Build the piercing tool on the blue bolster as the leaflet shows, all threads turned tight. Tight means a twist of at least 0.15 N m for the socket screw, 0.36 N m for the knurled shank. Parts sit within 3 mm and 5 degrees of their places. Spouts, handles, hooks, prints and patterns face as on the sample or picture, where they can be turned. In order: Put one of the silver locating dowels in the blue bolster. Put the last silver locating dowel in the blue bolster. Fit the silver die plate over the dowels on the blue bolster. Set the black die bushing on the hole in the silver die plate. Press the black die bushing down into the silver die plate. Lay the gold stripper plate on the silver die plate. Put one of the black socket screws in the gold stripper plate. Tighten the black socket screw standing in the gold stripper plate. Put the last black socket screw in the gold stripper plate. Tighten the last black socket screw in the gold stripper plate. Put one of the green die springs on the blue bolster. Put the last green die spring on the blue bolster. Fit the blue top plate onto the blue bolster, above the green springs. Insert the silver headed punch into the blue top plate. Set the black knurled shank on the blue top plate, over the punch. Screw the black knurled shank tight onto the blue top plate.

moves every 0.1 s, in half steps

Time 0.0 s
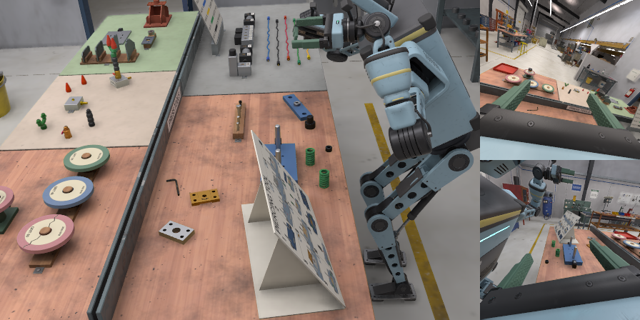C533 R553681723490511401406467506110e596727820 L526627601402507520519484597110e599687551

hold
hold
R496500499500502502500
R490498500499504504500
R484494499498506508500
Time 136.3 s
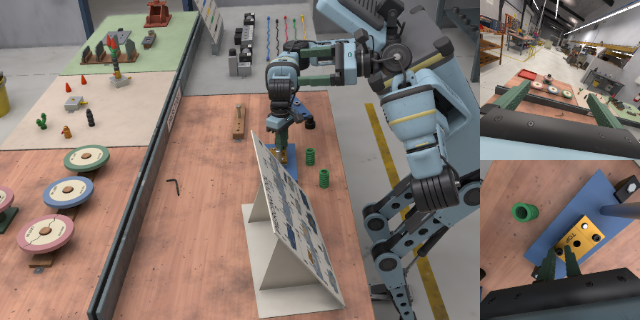C533 R518740635501600500448500415018e538686709 L524627542402507516515484598110e597687496

R500500500500390502500
R500500500500390500500
R500500500500396500482
R500500500500434500500
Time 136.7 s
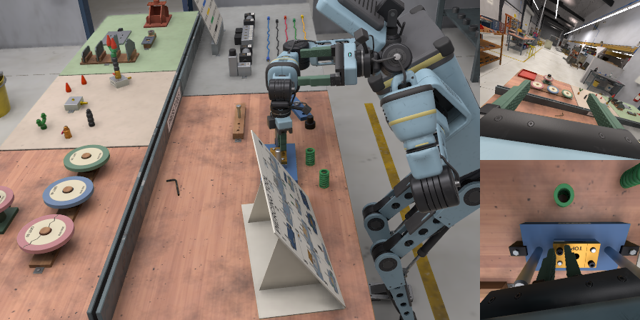C533 R518740635501600500526500403016e538686709 L524627542402507516515484598110e597687496

R500500500500482500500
R500500500500540500500
R500500500500586498500e500496502
R500500500500608498500
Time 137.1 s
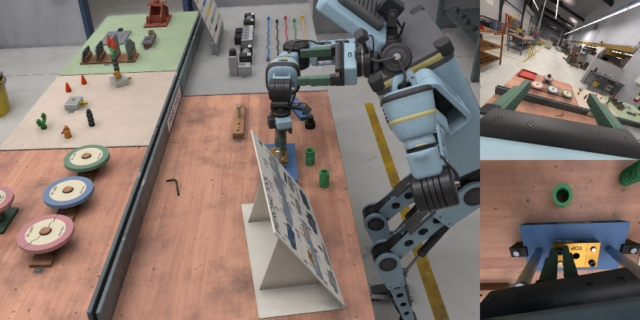C533 R518740635501600500504500400011e538686709 L524627542402507516515484598110e597687496

R500500500500612500500
R501500498500612500500
R501500498502610500500
R500500498502610500500
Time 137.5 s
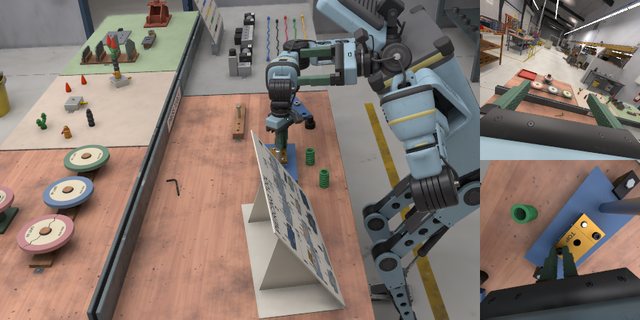C533 R518740635501600500428501430011e538686709 L524627543402507516515484598110e597687496

R500500498500610500500
R500500498500612500500
R500500498500612498500
R499500496500612498500e500496498
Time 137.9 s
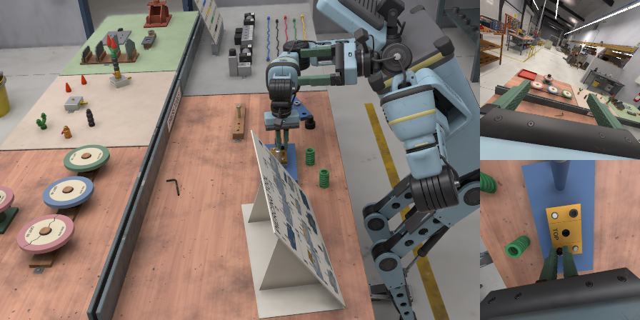C533 R519740635501600500400501506011e538687709 L524627542402507516515484598110e597687496

R499500496500610500500
R499500496500610500500
R497500497500612500500
R497500497500612500500
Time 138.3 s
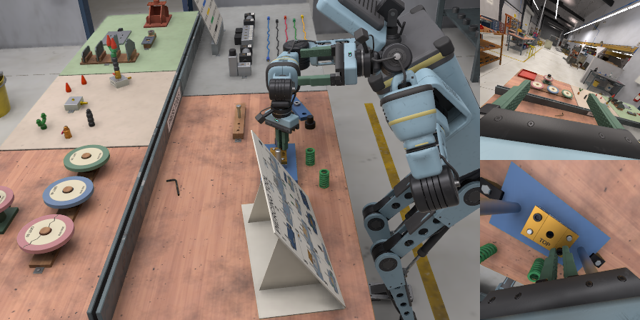C533 R519740635501600500438501578011e538686709 L524627542402507516515484598110e597687496

R498500499500612500500
R498500499500612500500
R498500499502610500500
R498500499502610500500
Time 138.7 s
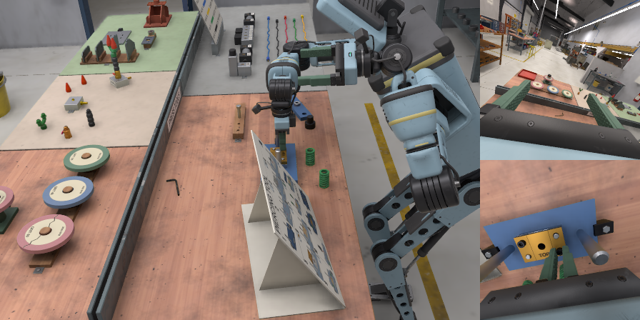C533 R519740635501600500516500599011e538687709 L524627542402507516515484598110e597687496

R498500499502612500500
R498500499502612500500
R498500500502612500500
R498500500502610500500e500498500
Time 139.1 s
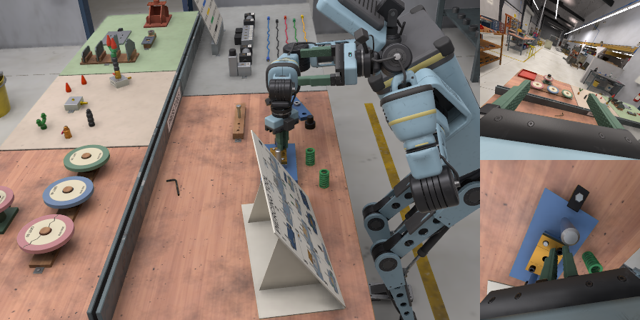C533 R519740635501600500584499554011e538688709 L524627542402507516515484598110e597687496

R498500500502602500500
R498500500502564500500
R498500500500524500500
hold
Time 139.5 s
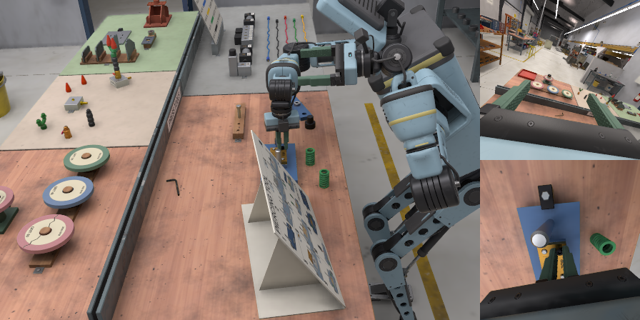C533 R519740635501600500600499508011e538688709 L524627542402507516515484598110e597687496

hold
R498500500500498500510
R498500500500488500507
R500500500500450500500
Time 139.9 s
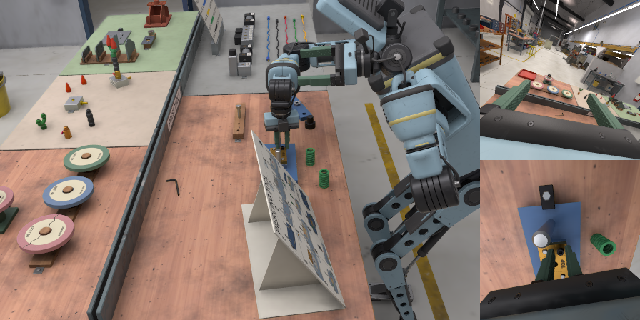C533 R518740635501600500599499511018e538688709 L524627542402507516515484598110e597687496

R500500500500412500500
R500500500500394500500
R500500500498390500500
R500500500498388500500
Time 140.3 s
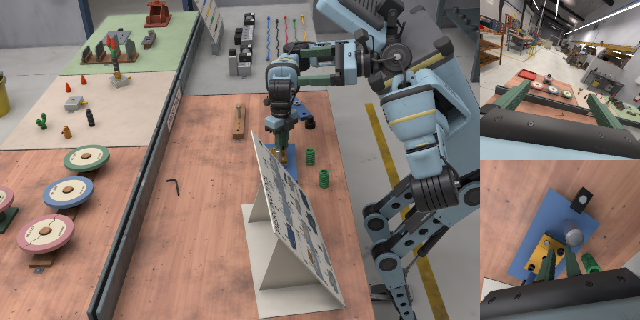C533 R518740635501600500567499575018e538688709 L524627542402507516515484598110e597687496

R500500500500388500500
R500500500500390500500
R500500500498390500500
R500500500498390500500
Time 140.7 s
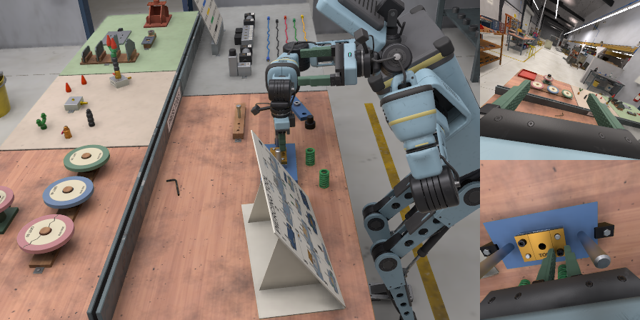C533 R518740635501600500489500599018e538687709 L524627542402507516515484598110e597687496

R500500500499390502500
R500500500499390502500
R500498500500390500500
R500498500500390500500
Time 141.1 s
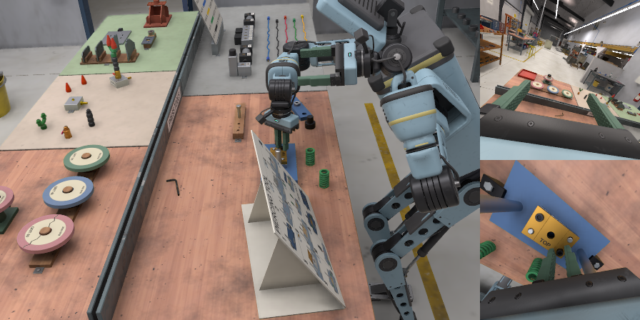C533 R518740635501600500420501559018e538687709 L524627542402507516515484598110e597687496

R500500500500390500500
R500500500498390500500
R500500500498390500500
R500500500500390500500
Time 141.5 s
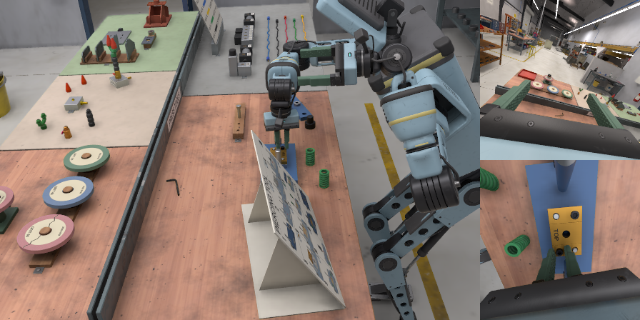C533 R518740635501600500402501481018e538687709 L524627542402507516515484598110e597687496

R500500500500390500500
R500500500500390500500
R500500500498390500500e499492502
R500500500498390500500
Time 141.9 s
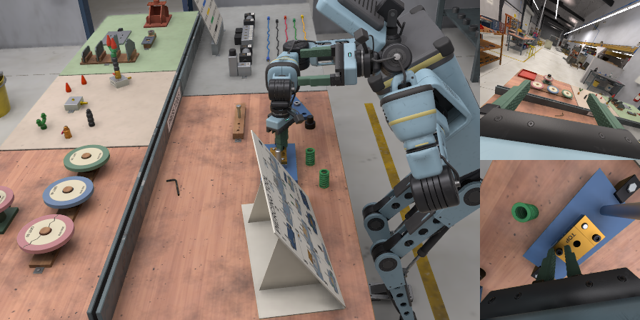C533 R518740635501600500448500415018e538686709 L523627542402508516515484598110e598687496

R500500500500390500500
R500498500500390500500
R500500500500396500482
R500500500498434500500
